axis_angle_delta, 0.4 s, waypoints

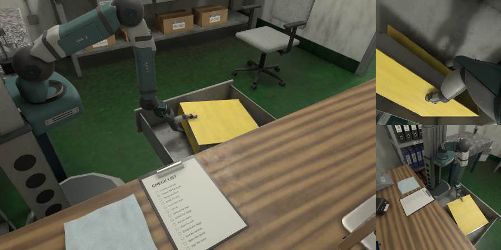R 530 -254 76, 84 -51 -15, -8 17 -98, 68, tips 15 9 125, 21 91 125, 4 93 125. Camera -123 -858 826, 55 53 -65, 71 -71 2

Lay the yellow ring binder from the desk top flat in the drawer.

position: 0.1 0.1 -0.2; rotation: 0.42 0.89 0.16 0.3; gripper: 5.3; thumb: 0.2 3.1 -0.5; index: -0.1 -2.2 -0.1; middle: 0.0 -1.3 -0.1
